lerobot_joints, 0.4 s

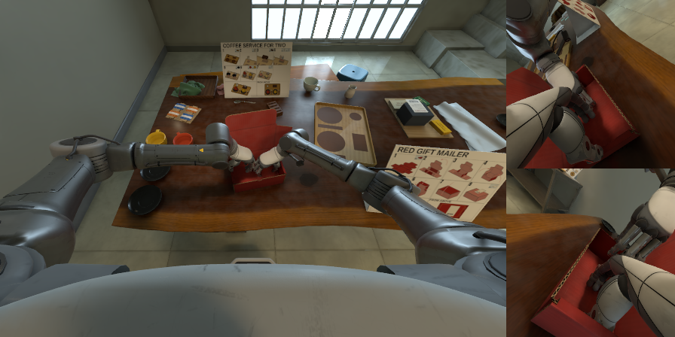R joints 38 28 -53 83 77 -61 -62, 575 -64 19, 7 2 -100, -21 98 0, 50, tips 13 18 134, 25 84 135, 6 84 136, -12 84 132. L joints 52 40 -80 107 50 -54 5, 544 57 91, 4 24 -97, -25 94 22, 51, tips 13 -16 135, 25 -83 136, 7 -83 135, -12 -84 131. Torso joints 821. Base. Head 0 57. Camera 120 0 756, 54 0 -84, 0 -100 0
{"right_j1.pos": 37.8, "right_j2.pos": 28.4, "right_j3.pos": -53.2, "right_j4.pos": 83.4, "right_j5.pos": 77.2, "right_j6.pos": -61.3, "right_j7.pos": -61.8, "right_grip.pos": 48, "right_thumb_x.pos": 13.2, "right_thumb_y.pos": 17.6, "right_thumb_z.pos": 134.0, "right_index_x.pos": 24.7, "right_index_y.pos": 83.7, "right_index_z.pos": 134.8, "right_middle_x.pos": 6.5, "right_middle_y.pos": 83.9, "right_middle_z.pos": 135.7, "right_ring_x.pos": -11.6, "right_ring_y.pos": 84.0, "right_ring_z.pos": 131.6, "left_j1.pos": 52.0, "left_j2.pos": 39.7, "left_j3.pos": -79.7, "left_j4.pos": 107.3, "left_j5.pos": 50.1, "left_j6.pos": -54.2, "left_j7.pos": 5.4, "left_grip.pos": 49, "left_thumb_x.pos": 12.8, "left_thumb_y.pos": -15.7, "left_thumb_z.pos": 134.5, "left_index_x.pos": 25.2, "left_index_y.pos": -83.1, "left_index_z.pos": 135.5, "left_middle_x.pos": 6.8, "left_middle_y.pos": -83.2, "left_middle_z.pos": 135.1, "left_ring_x.pos": -11.7, "left_ring_y.pos": -83.6, "left_ring_z.pos": 131.4, "t1.pos": 821.1, "forward.pos": 0.0, "left.pos": 0.0, "turn_left.pos": 0.0, "pan.pos": 0.0, "tilt.pos": 57.2}

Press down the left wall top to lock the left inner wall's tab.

{"right_j1.pos": 38.1, "right_j2.pos": 30.8, "right_j3.pos": -52.6, "right_j4.pos": 89.4, "right_j5.pos": 76.0, "right_j6.pos": -62.9, "right_j7.pos": -57.1, "right_grip.pos": 55, "right_thumb_x.pos": 12.8, "right_thumb_y.pos": 15.5, "right_thumb_z.pos": 134.1, "right_index_x.pos": 25.6, "right_index_y.pos": 90.7, "right_index_z.pos": 135.9, "right_middle_x.pos": 6.5, "right_middle_y.pos": 83.8, "right_middle_z.pos": 135.7, "right_ring_x.pos": -11.6, "right_ring_y.pos": 84.6, "right_ring_z.pos": 131.6, "left_j1.pos": 50.5, "left_j2.pos": 45.2, "left_j3.pos": -77.1, "left_j4.pos": 114.3, "left_j5.pos": 50.5, "left_j6.pos": -51.5, "left_j7.pos": 5.4, "left_grip.pos": 36, "left_thumb_x.pos": 15.0, "left_thumb_y.pos": -28.4, "left_thumb_z.pos": 133.0, "left_index_x.pos": 25.2, "left_index_y.pos": -83.3, "left_index_z.pos": 135.6, "left_middle_x.pos": 6.8, "left_middle_y.pos": -83.2, "left_middle_z.pos": 135.1, "left_ring_x.pos": -11.6, "left_ring_y.pos": -83.7, "left_ring_z.pos": 131.4, "t1.pos": 820.7, "forward.pos": 0.0, "left.pos": 0.0, "turn_left.pos": 0.0, "pan.pos": 0.1, "tilt.pos": 57.1}
